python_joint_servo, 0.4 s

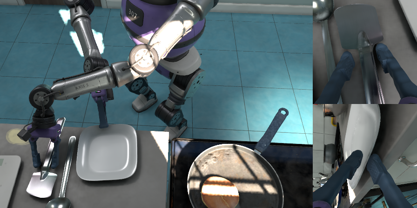R joints 67 -19 -89 49 -148 16 -51, 561 323 27, 48 80 -35, -18 -30 -94, 10. L joints 73 10 -61 35 17 -73 72, 774 309 19, 49 50 -72, 71 -70 0, 38. Torso joints 239. Camera 733 786 829, -37 -42 -83, -75 66 0
right.servo_j([1.177, -0.329, -1.552, 0.860, -2.582, 0.288, -0.895])
right.gripper.move(0.010)
left.servo_j([1.268, 0.176, -1.056, 0.612, 0.303, -1.282, 1.255])
left.gripper.move(0.038)
torso.move(0.239)

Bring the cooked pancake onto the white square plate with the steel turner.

right.servo_j([1.179, -0.328, -1.555, 0.862, -2.578, 0.286, -0.896])
right.gripper.move(0.000)
left.servo_j([1.265, 0.177, -1.057, 0.611, 0.303, -1.277, 1.256])
left.gripper.move(0.000)
